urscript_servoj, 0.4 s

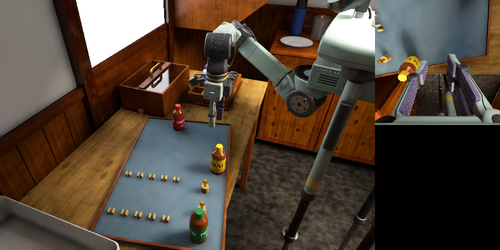R joints 12 115 -65 114 -56 101 98, 448 303 158, 0 -1 -100, 22 -98 1, 36. Torso joints 584. Base. Camera 120 952 665, 45 -67 -59, -83 -55 -1
servoj([0.2039, 2.0131, -1.1344, 1.9827, -0.9814, 1.7592, 1.7159])
rq_move(178)
set_torso([0.584])
set_base([0.000, 0.000, 0.0000])

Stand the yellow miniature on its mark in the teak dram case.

servoj([-0.0578, 1.9955, -1.1799, 1.9041, -1.0296, 1.7667, 1.8833])
set_torso([0.583])
